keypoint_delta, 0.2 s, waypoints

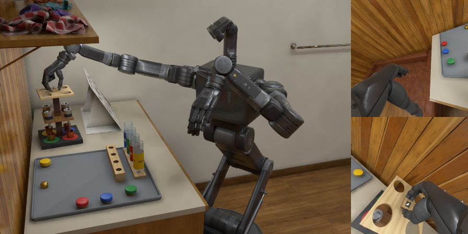R -588 568 1742, 0 100 0, -90 0 -44, 25, tips 15 27 124, 24 66 125, 7 66 125, -10 43 56, -22 42 50. L 95 530 1216, 0 100 0, 59 -1 81, 96, tips 15 12 123, 21 -106 124, 4 -106 125, -13 -107 122, -28 -104 102. Base. Camera 1665, 1 38 93, 100 -1 0

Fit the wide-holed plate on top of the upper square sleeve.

R500503500487500494514500506t502521493i498489497m499490497r500500500l500500500 L500500500 B500500500
